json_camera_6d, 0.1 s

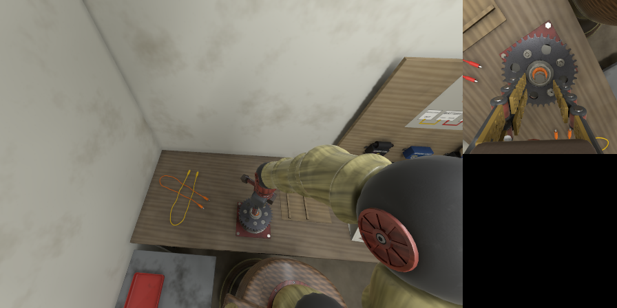R 112 224 792, -1 57 82, -56 67 -48, 42. Base. Camera 975, 0 -57 -82
{"arm": {"position": [0.112, 0.224, 0.792], "rotation": [0.827, 0.464, -0.318, -0.563, 0.675, -0.478], "gripper": 0.042}, "base": [0.000, 0.000, 0.000]}

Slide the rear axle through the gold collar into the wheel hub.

{"arm": {"position": [0.112, 0.199, 0.756], "rotation": [0.827, 0.459, -0.324, -0.562, 0.677, -0.476], "gripper": 0.075}, "base": [0.000, 0.000, 0.000]}
